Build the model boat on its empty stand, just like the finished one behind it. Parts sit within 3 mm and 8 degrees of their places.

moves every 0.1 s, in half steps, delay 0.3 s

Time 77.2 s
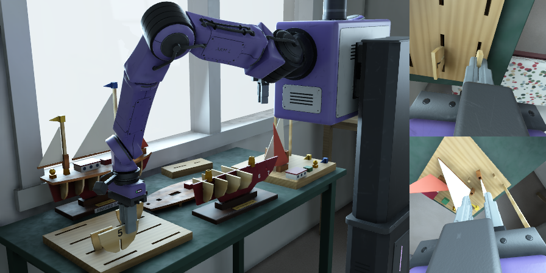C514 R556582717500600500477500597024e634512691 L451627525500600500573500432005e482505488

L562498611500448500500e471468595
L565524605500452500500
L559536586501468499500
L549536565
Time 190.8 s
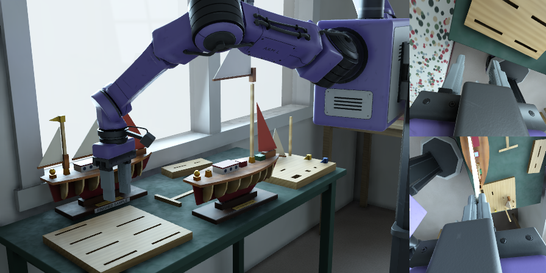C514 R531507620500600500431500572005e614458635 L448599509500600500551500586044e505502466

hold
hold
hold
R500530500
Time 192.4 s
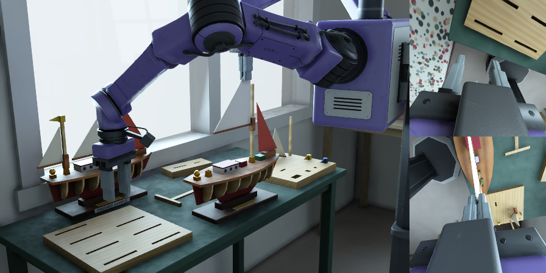C514 R531549621500600500431501573005e607465644 L448599509500600500551500586044e506502466

R501562502
R501534502
hold
hold
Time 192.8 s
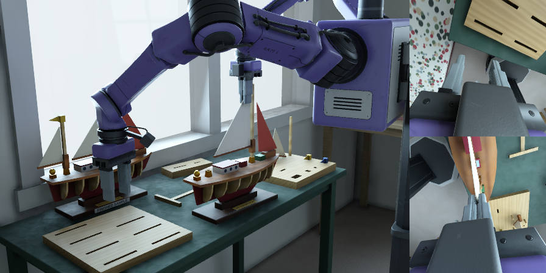C514 R531565621501600500431501573005e600470645 L448599509500600500551500586044e506502466

hold
hold
R500504500500502500519
hold
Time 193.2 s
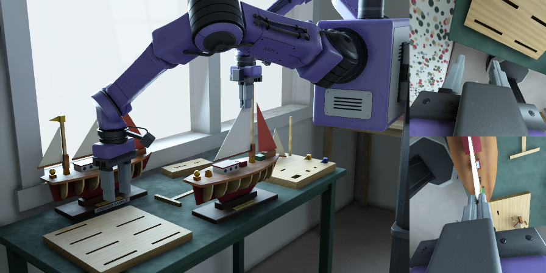C514 R531569621500600500431500572005e598471646 L448599509500600500551500586044e505502466

hold
hold
hold
hold
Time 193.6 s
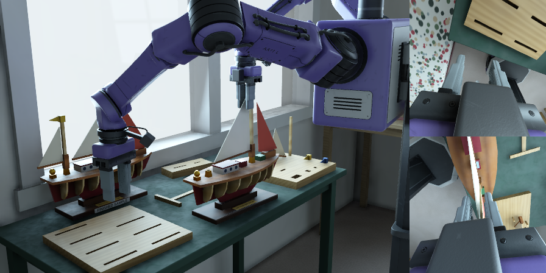C514 R531569621500600500432500573024e598471645 L448599509500600500551500586044e505502466

R500472500
R500440500
R500404500
R504388502500498500510e549470495
R511404511e551476501
R525432529e553486513
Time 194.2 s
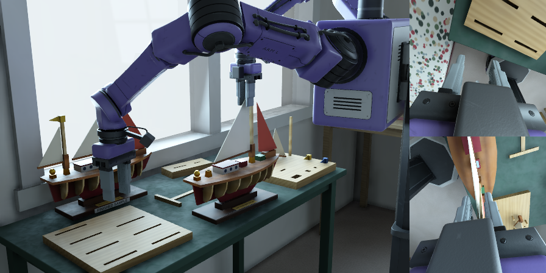C514 R531565621500600500432500573024e600470645 L448599509500600500551500586044e505502466

R548466556e568494529
R568488582e586504543
R585500598e602514550
R592506606e607524551
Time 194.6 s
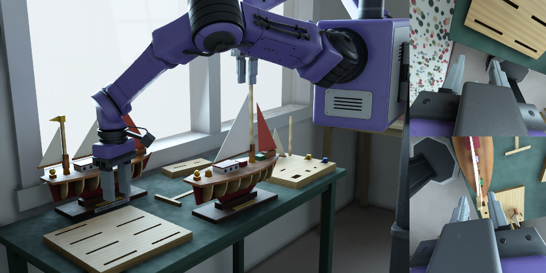C514 R533548622500600500431500573034e608465645 L448599509500600500551500586044e505502466

R590514610e606532550
R584524612e599542547
R576534616e590550545
R570542618e583566549
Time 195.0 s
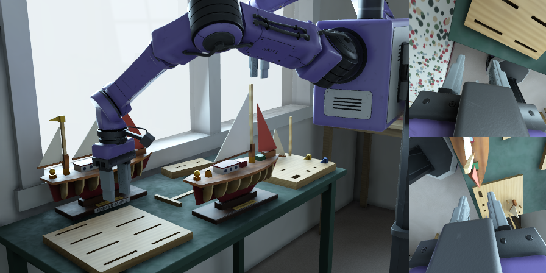C514 R545547637499600499431500573034e624467653 L448599509500600500551500586044e505502466

R564550620e577592557
R561556619e570618562
R557562620e563622553
R553566621502500499500e552604535
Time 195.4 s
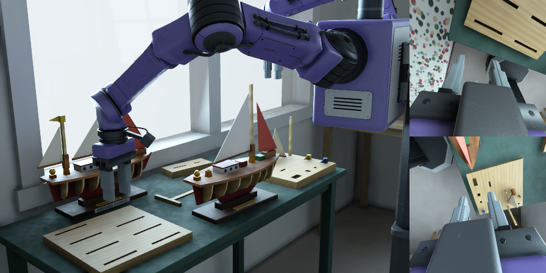C514 R558551656499600499431500572034e640476662 L448599509500600500551500586044e506502466

R547570620502498499500e537582522
R544572620502496499500
R541572620
R541574620504496499500
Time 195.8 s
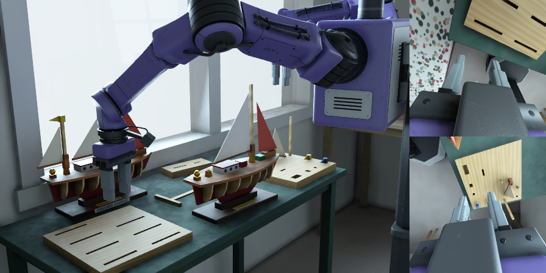C514 R568560676499600499431500572034e651496671 L448599509500600500551500586044e506502466

R540576621503494500500
R540578618
R539576619502494499500
R539576619
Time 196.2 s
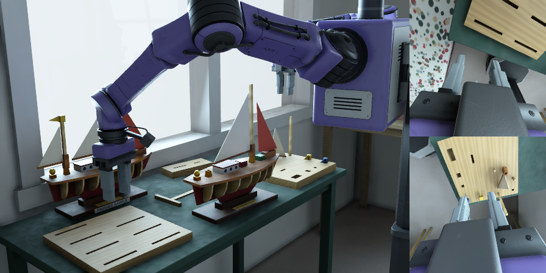C514 R574570693500600499429501571034e655505673 L448599509500600500551500586044e506502466

R539576619503496500500
R535574614503496500500
R530566595
R520556573
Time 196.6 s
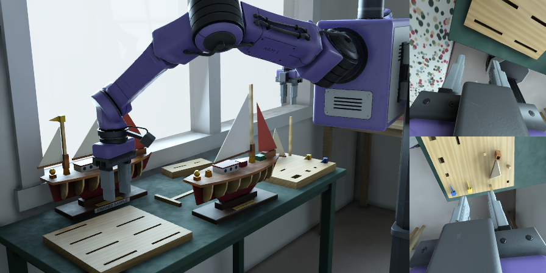C514 R582584715500600499427501568034e651508675 L448599509500600500551500586044e505502466

R512536541
hold
R499506506
hold
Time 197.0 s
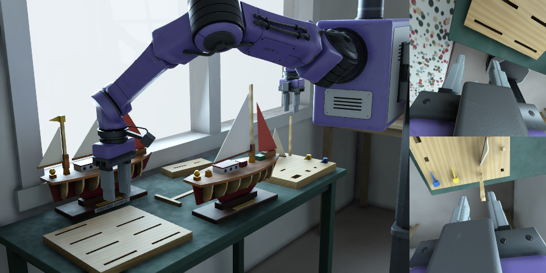C514 R587595731500600499426501567034e643510677 L448599509500600500551500586044e506502466

hold
hold
hold
R500516503
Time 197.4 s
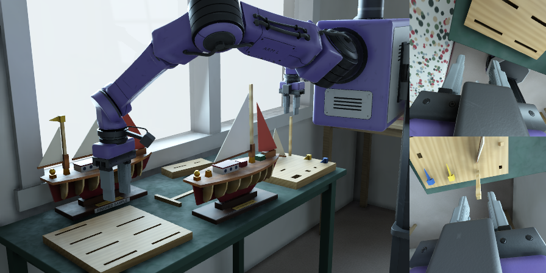C514 R588597734500600500426500567034e641511678 L448599509500600500551500586044e505502466

R500530503
R501550502
R500560500
R501558502
R498544501
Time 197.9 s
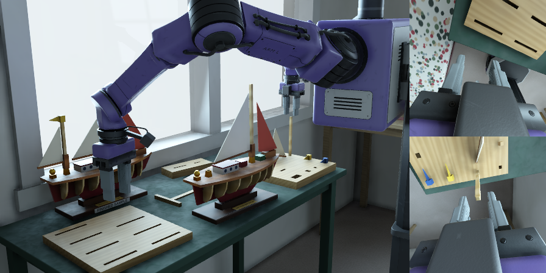C514 R588599734500600500426500567034e640511678 L448599509500600500551500586044e505502466

R500526500
R500512500501500502500
hold
R500504500500500500466
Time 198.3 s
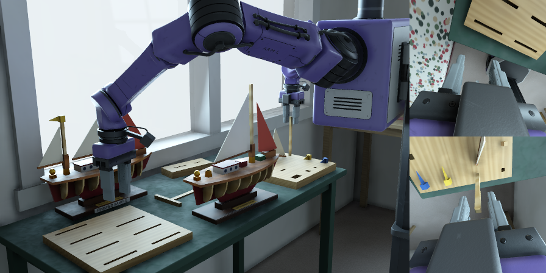C514 R588607734500600500426500567034e636514678 L448599509500600500551500586044e505502466

R500502500500500500500
hold
hold
hold
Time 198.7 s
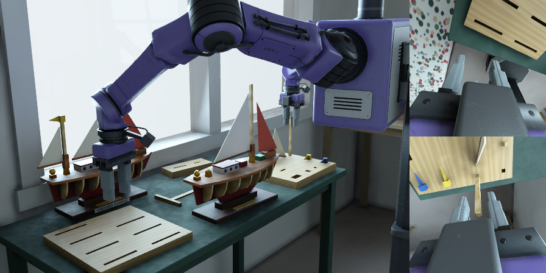C514 R588609734500600500426500567023e636515679 L448599509500600500551500586044e505502466

hold
hold
R498502501
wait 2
R498502501
hold
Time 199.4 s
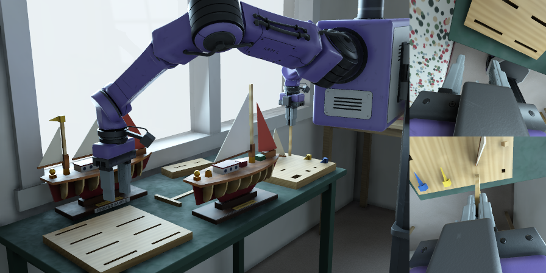C514 R588609734500600500426500567008e636515678 L448599509500600500551500586044e505502466

hold
R498490501
R500476500
R500460500
R500448500
R500432500e532478493
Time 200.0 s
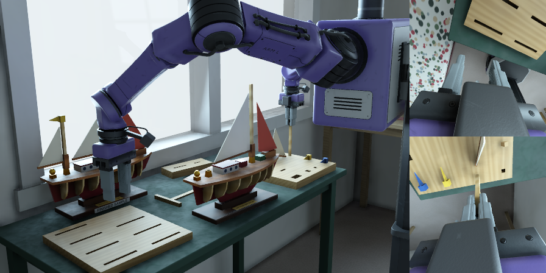C514 R587609734500600500426500567008e636515679 L448599509500600500551500586044e505502466

R501414502e535478493
R500392500
R499378498
R487376487
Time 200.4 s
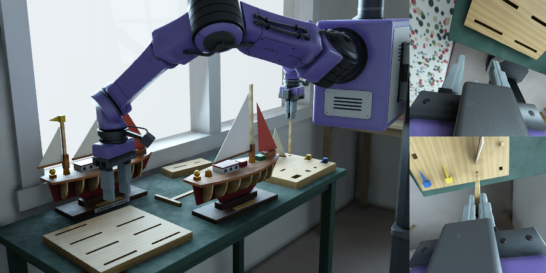C514 R587600734500600500426500567008e639512678 L448599509500600500551500586044e505502466

R472388471
R447408447
R427428428
R413446413e476460491
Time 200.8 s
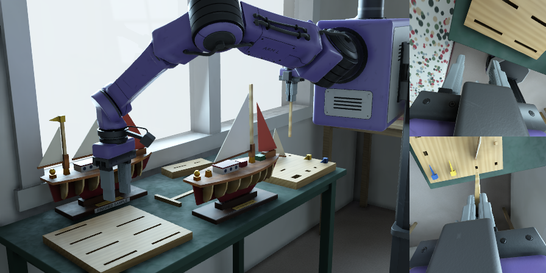C514 R587581734499600500426499567008e645507676 L448599509500600500551500586044e505502466

R407460408e466460491
R403470403500502500500e457460490
R402476401e449458489
R402482401
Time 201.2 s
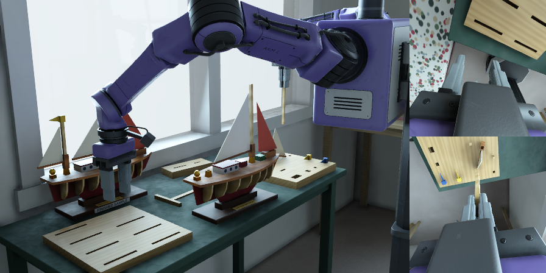C514 R576567724500600500426500567008e643500674 L448599509500600500551500586044e505502466

R402484401498502501500
R402488401
R402490399498502501500
R402492399498502501500e422470474
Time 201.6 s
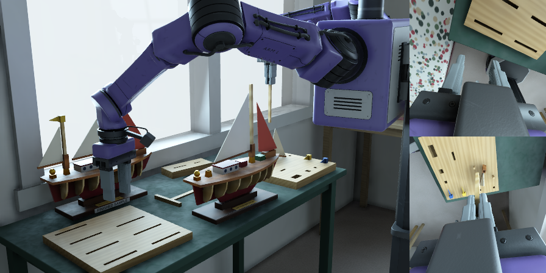C514 R560562707500600501426500568008e635493673 L448599509500600500551500586044e506502466

R404492397e422474471
R405496396498502501500e420480468
R408496394e419480464
R412498391500502500500e420482458
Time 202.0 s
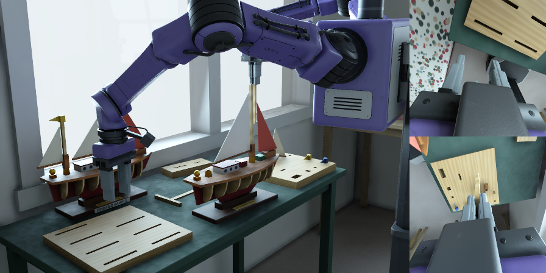C514 R543560690500600500427500569008e622487669 L448599509500600500551500586044e505502466

R415500389e420484455
R418502387500502500500e424488450
R423506383498502501500e427492448
R427508379500504503500e430494445
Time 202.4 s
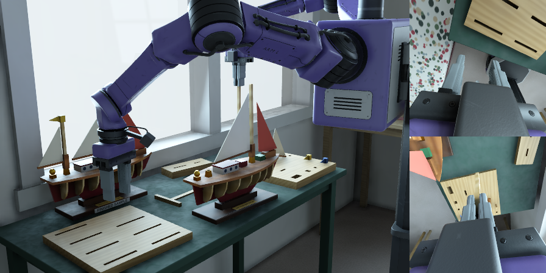C514 R528558673500600500428500569008e608484663 L448599509500600500551500586044e506502466

R435510376
R445514373
R453518370498502501500
R463524367
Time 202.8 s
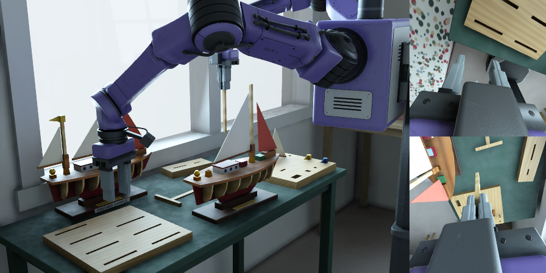C514 R514559653500600500429500570008e595482655 L448599509500600500551500586044e506502466

R471528366
R479530365500502500500e457502437
R487532364e460504438
R489532365
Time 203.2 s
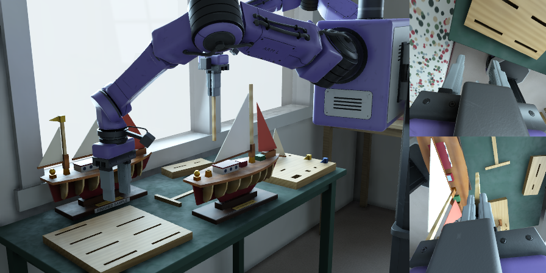C514 R505561631500600500430500571008e585482644 L448599509500600500551500586044e505502466

R490532369
R490528389
R493524415
R497516450
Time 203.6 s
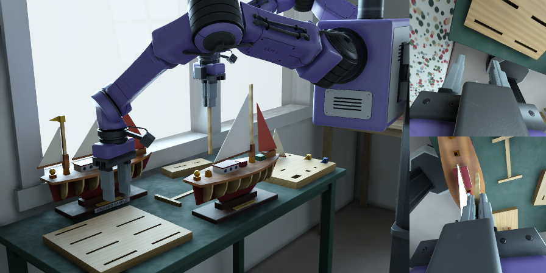C514 R502566608500600500431500572008e577483633 L448599509500600500551500586044e506502466

hold
hold
hold
R500502500
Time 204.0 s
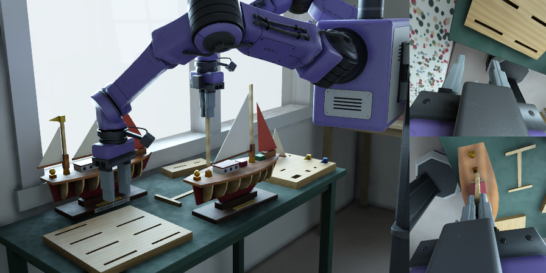C514 R501570593500600500431500572008e572485623 L448599509500600500551500586044e505502466

hold
hold
R502506499
R503510500
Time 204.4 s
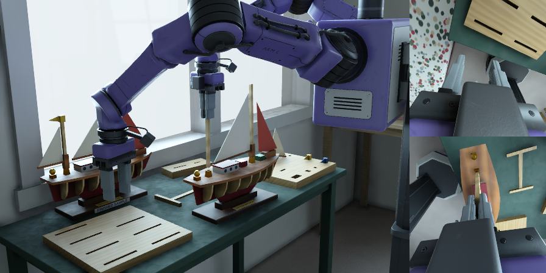C514 R501570592500600500431500572008e572485623 L448599509500600500551500586044e505502466

R503512500
R500514500
R500516500
R500514500
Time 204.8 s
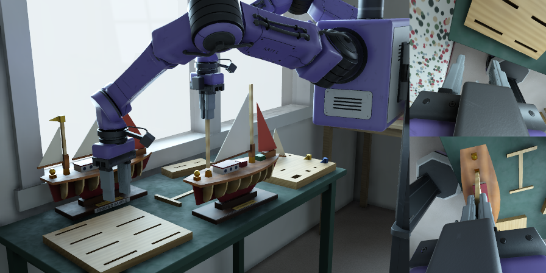C514 R501571591500600500431500572008e572485623 L448599509500600500551500586044e505502466

hold
hold
hold
R500518500
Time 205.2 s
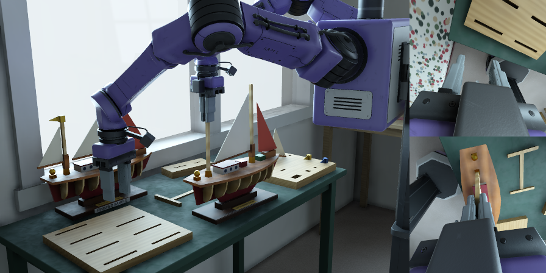C514 R501573591500600500431500572008e571486623 L448599509500600500551500586044e505502466

R500532500
R500538500
R500532500
R500520500
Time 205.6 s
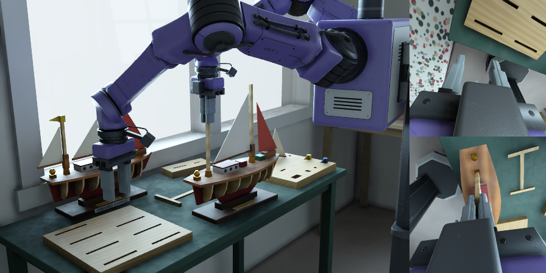C514 R501575591500600500431500572008e571486623 L448599509500600500551500586044e505502466

hold
hold
hold
R501502502500500500518
